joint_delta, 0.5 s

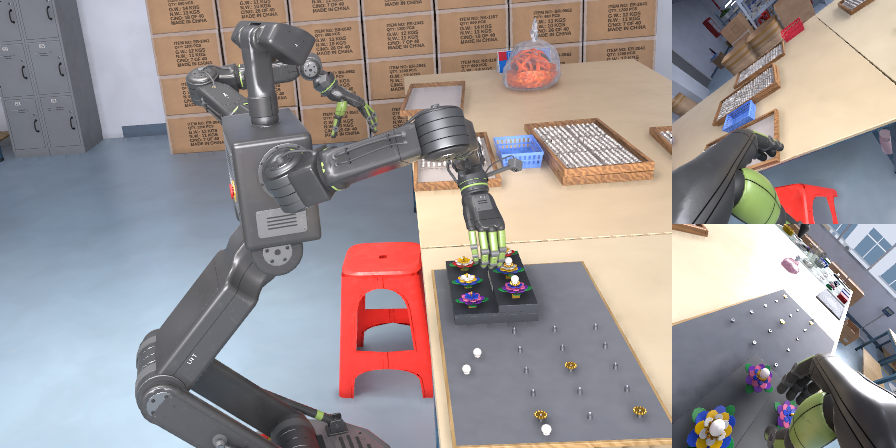R joints 114 33 -125 107 -89 99 -20, 438 -249 122, 0 0 -100, -6 -100 0, 38, tips 15 19 125, 21 72 126, 4 72 125, -12 72 122, -27 72 109. L joints 60 121 -49 124 104 -57 11, 314 456 253, 0 0 -100, -100 0 0, 96, tips 15 12 123, 21 -106 124, 4 -106 125, -13 -107 122, -28 -104 102. Torso joints 347. Base. Camera -154 -1725 815, 17 92 -35, 97 -21 -9

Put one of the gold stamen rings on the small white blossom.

R533668437490385475344485t500511499i500492499m500495500r500495500l500497500 L500500500499500500499500 B500500500
